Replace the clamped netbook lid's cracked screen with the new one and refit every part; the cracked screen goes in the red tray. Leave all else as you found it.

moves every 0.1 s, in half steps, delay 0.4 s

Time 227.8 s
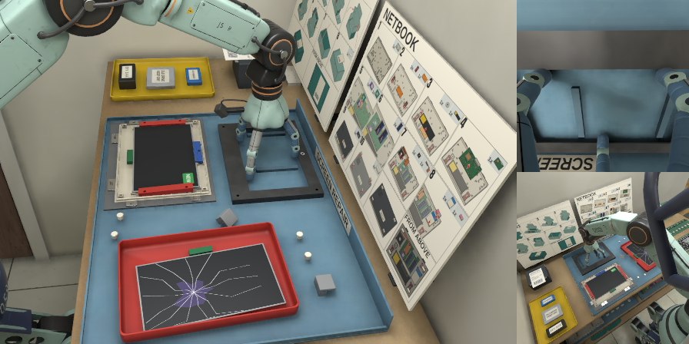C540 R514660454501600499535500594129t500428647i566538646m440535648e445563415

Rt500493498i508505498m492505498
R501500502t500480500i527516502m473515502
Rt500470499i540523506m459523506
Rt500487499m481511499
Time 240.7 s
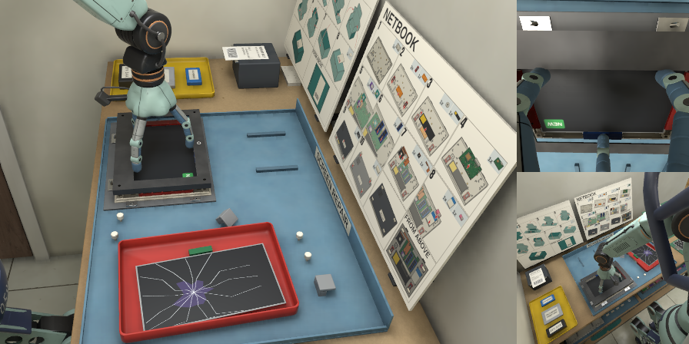C540 R458654451501600500533500594132t500423647i566539647m441535650e414534403

R500506500t500495498i526496489
R500504500i527496489
Rt500495499i527497489
Rt500496499
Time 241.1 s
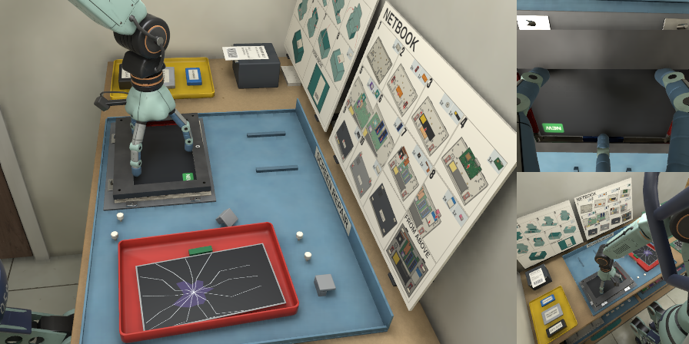C540 R457657450501600499532500595132t500422647i566538647m442534649e414535404

Ri527497488
hold
R503500501500502500500i528497487m454521471
hold
R503500501500502500500i528498487m454520471
hold
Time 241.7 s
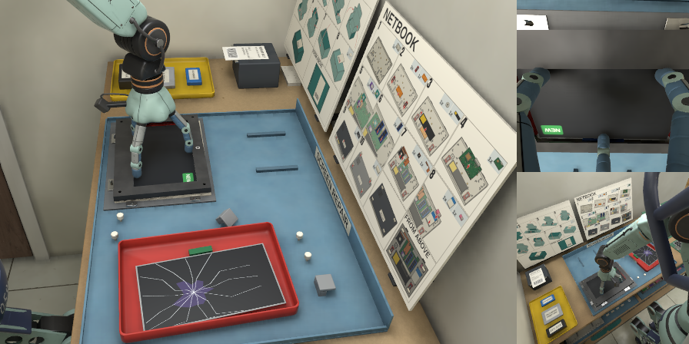C540 R457658450501600499532500595132t500423647i567538647m442535649e415535404

R500502500t500496499
Ri529498487
R500502500i529499486
R500502500
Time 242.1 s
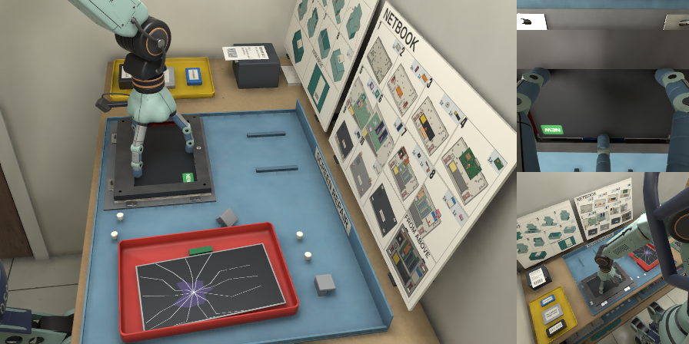C540 R458658451501600499534500594132t500423647i567538647m442535649e415535405

hold
Rm454519471
Ri530499486
hold
Rt500503500i512496495m477508490
